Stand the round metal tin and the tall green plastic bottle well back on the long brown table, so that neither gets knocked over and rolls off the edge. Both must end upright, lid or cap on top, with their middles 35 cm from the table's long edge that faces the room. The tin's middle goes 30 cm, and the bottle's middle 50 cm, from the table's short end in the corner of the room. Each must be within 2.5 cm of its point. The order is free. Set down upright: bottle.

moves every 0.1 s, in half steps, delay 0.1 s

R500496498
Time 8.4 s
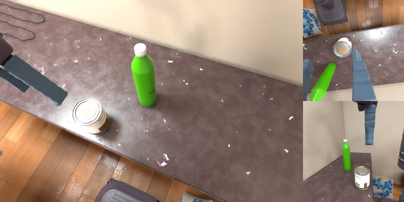C564 R412600315500600501408499540116e418473281

R508504494500496500500
R520514493502492500500
R537528492504486498500
R551542489506478498500
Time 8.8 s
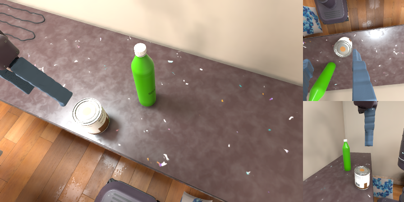C564 R415603314500600502407499536116e419474281

R565554486508470498500
R573558486510468497500
R573562484512468497500
R575564484512466499500
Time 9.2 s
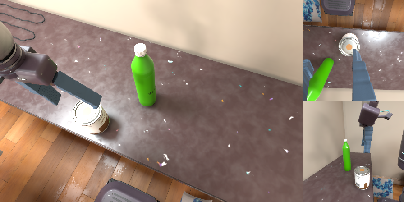C564 R431618312500600508401499511116e433484285

R575564480512466499500
R575564480512466499500
R575566478512468499500
R576566476512468501500
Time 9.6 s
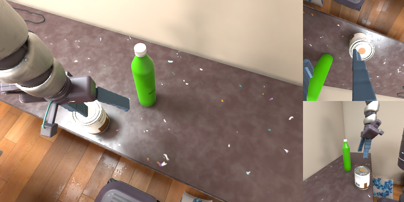C564 R445631309497599515401499488116e447494287

R576566474512468501500
R576564474514468501500
R566562474516470503500
R552554475518472505500
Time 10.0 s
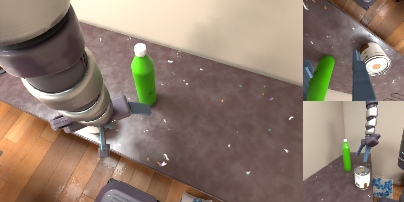C564 R461647303490597522407499463116e469509287

R533544476522474507500
R517532481525478512500
R503522486525480513500
R491514487527482516500
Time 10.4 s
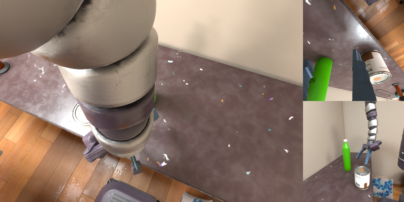C564 R467657299475591534417499444116e491528281

R482508491527484518500
R477506491527484520500
R474502492527486520500e577566444
R470498492527486522500
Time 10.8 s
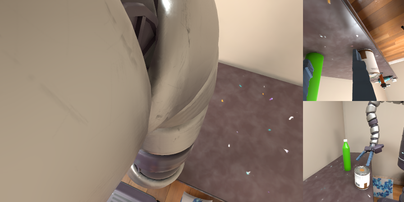C564 R463659297461580545424500435116e500537275

R464494492527486524500
R462492494525488523500
R460492494525488525500
R458490494525488525500
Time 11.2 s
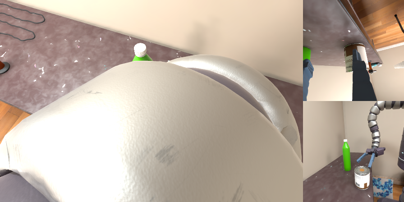C564 R454658296441560553433499426116e515555262

R458488492523490525500
R456486491523490525500
R458486494523490525500
R464488494519492523500
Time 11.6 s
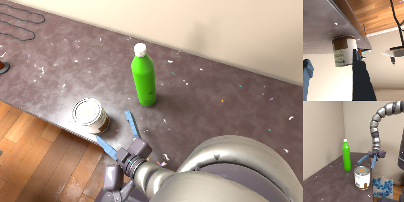C564 R445656294426538555440500420116e522570252

R470490494513494517500
R478494497509498511500
R488496499506500506500
hold
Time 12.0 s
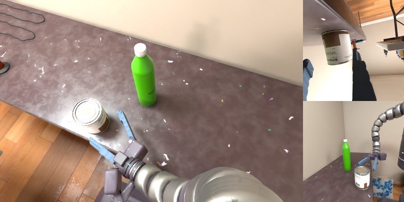C564 R441655293420526555443500418116e524580247

hold
hold
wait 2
R496496498
R494496498
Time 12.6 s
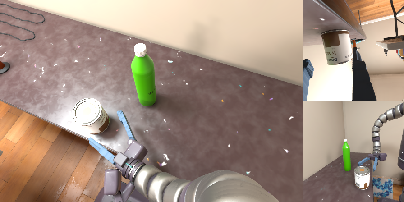C564 R441655293421526555443500418116e524580246

hold
hold
R496496502
R488498507
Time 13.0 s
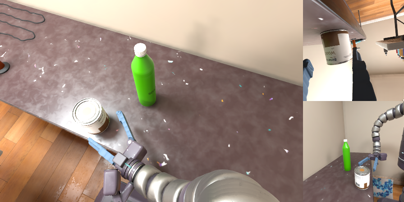C564 R440655293420526555443500418116e523580247

R479498515
R466500526
R456500535
R450500539
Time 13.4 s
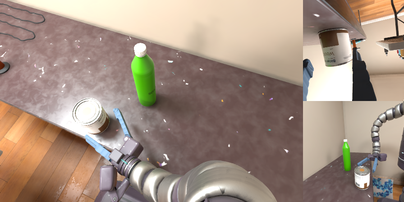C564 R435655298420526555443500418116e517580254

R454502537
R460502534
R466500526
R475500519
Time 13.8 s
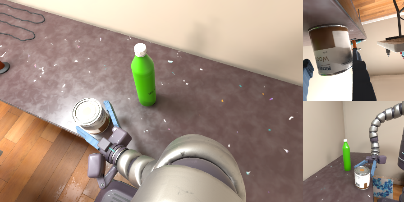C564 R426656305420526555444500417116e510581261

R485500513
R494498506
R496498502
hold
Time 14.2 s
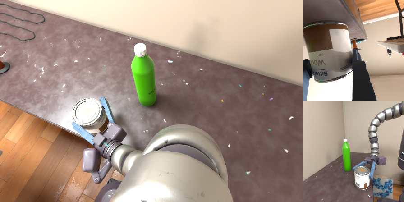C564 R423656308420526555443500418116e507581265

R498498498
R500498498500500500460
R498498498500500500460
R498498498500500500460
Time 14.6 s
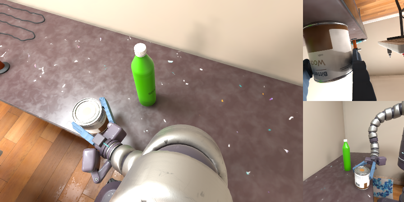C564 R423656308420525555443500418115e507581265

R496498498500500500490
R496496498500500500490
R496488498500500500490
R496476498
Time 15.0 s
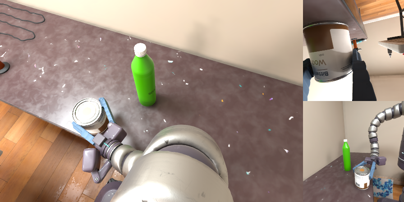C564 R423656309421526555443500418112e506581265

R498464500502498498500
R500456500
R500456500
R498466500
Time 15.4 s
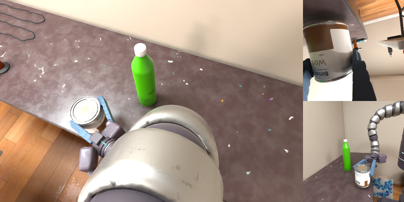C564 R423649308421527555443499418112e502571270

R496480502
hold
hold
hold
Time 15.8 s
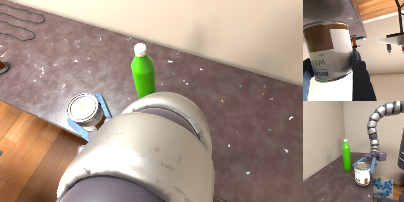C564 R422646308420526554443498418112e502571270

hold
R502494500504500496500
hold
R500492498
R500492498504500498500
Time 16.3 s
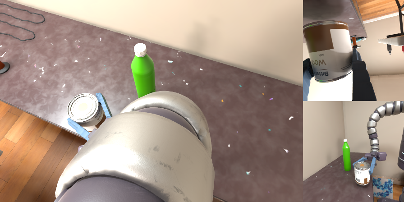C564 R423646309420526555443499418112e502570270

R500494498
hold
R502494498504502496500
R514494497504506498500
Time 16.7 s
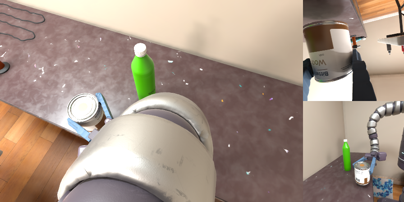C564 R423646308421526555443500418112e502570270

R530494496504512498500
R556494497502520498500
R576494494502526498500
R591494493502530500500
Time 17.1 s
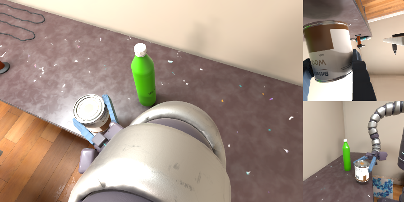C564 R430646308427526563435500424112e506571265

R598494496502536498500
R604494498502536498500
R604496500502534498500
R606496502502536498500e540506432
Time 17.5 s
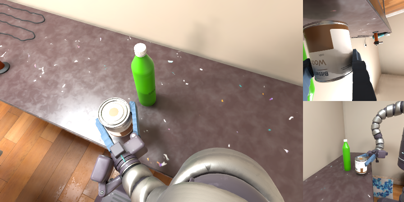C564 R454646307447525581416500446112e520574245

R602494504502536496500e533502442
R606494506502536498500e529500448
R604494508502536498500e520500459
R611494513502538496500e516498469
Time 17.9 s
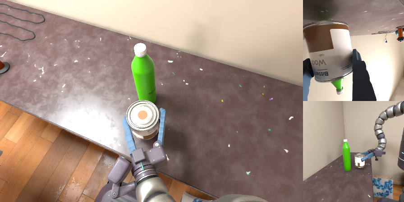C564 R475646308468525591406500467112e525574236

R607494516502536498500e513496483
R613494525500536498500e510490501
R609494528500536496500e505490512
R606494532500534496500e501492524
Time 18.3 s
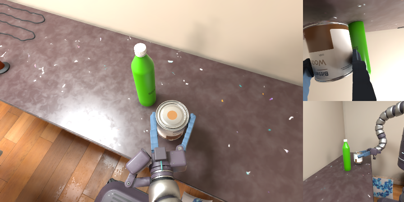C564 R503646313498525597400499499112e528573233

R606494532500534496500e496490534
R608492534500534496500e491484546
R608492536500536496500e485486555
R606492536500536496500e480482563
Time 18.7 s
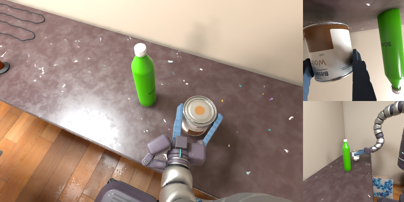C564 R527646320522525594403498523112e527572242

R606492536498538496500e472482572
R604492538498538496500e465480578
R604494540498538496500e459482592
R602494540496538496500e452486597
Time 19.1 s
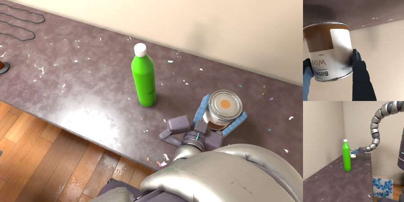C564 R551646329546525585412498548112e521570258

R602490538496540496500
R594494536496538496500
R584500531496536496500
R551520517494526498500
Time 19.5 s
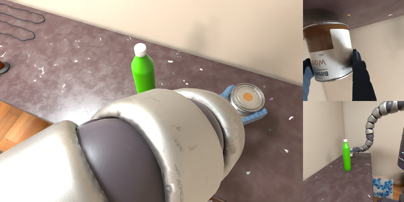C564 R571647337564524573425497566112e514571272

R516532505494514498504
R500528502
R494520500496504498500e469518518
Re475508515
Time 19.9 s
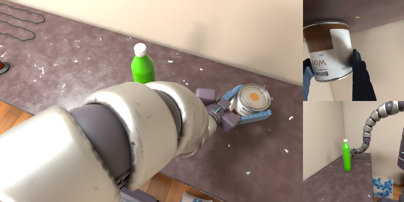C564 R579655340572524565433498574112e508579279

R492504502
R494504500
hold
hold
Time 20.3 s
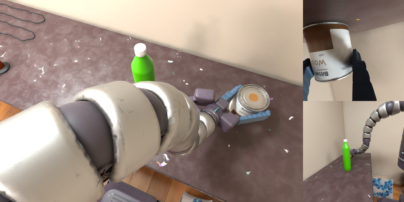C564 R579655340573524564434499575112e506580281

hold
R498494498502500498500
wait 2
R496494500
R498492498502500498500
hold
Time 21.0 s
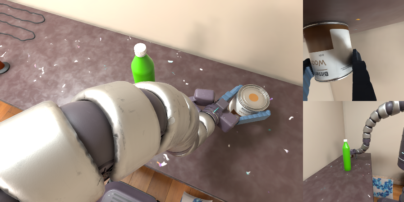C564 R579655340573523564434499575112e506581280

hold
hold
R498496500498500500510
hold
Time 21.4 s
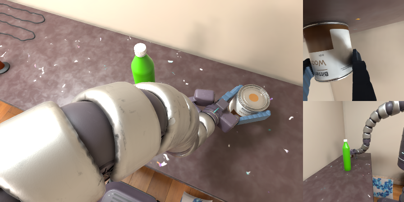C564 R579655340573523565434499575113e506581280

R498498498
R496500498496500504500
Re520484497
R498498498498500502500
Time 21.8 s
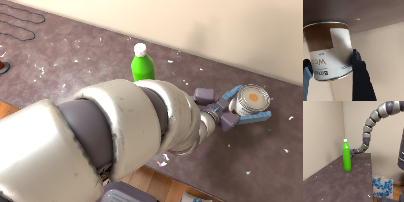C564 R579655340573525564434500575116e506579281

R500500498
Re517502491
R498498498
Re510500493
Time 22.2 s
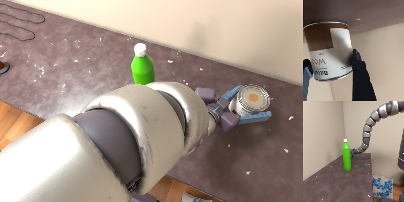C564 R579655339573526563434500575116e509578280

R496496500
R498496498500498500500e513500485
Re511502487
R498496498e509502486
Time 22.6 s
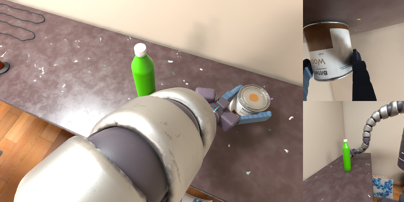C564 R579655339573526563435500576116e511578278

Re509506484
R496496500e507504484
Re507504482
Re507506478
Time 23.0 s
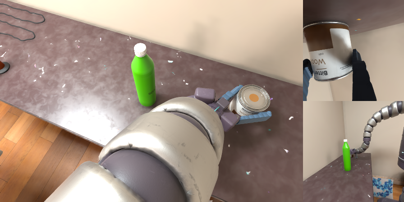C564 R579655340573526563434500575116e512578276

R492496496
R479498489
R459494480
R442480465
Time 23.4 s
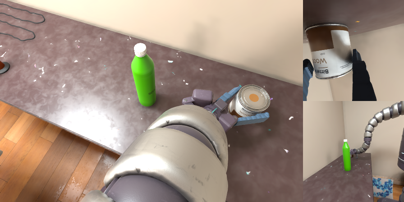C564 R576655338572526564434500575116e511578274

R429470450
R419462445
R415462445502500498500
R407464452502498496500
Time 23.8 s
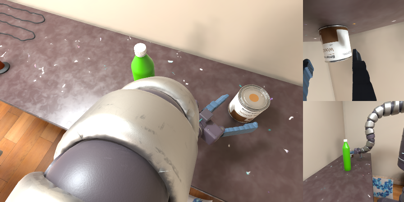C564 R560650327571528565433499574116e500571277

R404472462502498494500e376510531
R396474470504498494500e362524534
R391478474504498494500e350532531
R391482480502498494500e331536518
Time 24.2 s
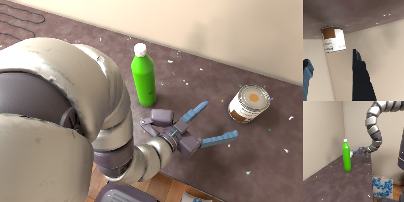C564 R538644318569527568430499571116e475570283

R391482486502498496500e314536495
R396482490504500496500e323532484
R402480490504500496500e339526479
R400482490e342520467
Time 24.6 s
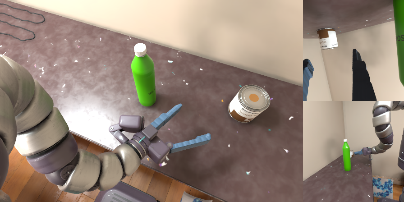C564 R512641314567525570427500569116e429578281

R400484494e348510459
R398486498502504498500e356500458
R394484504e362492456
R391482514
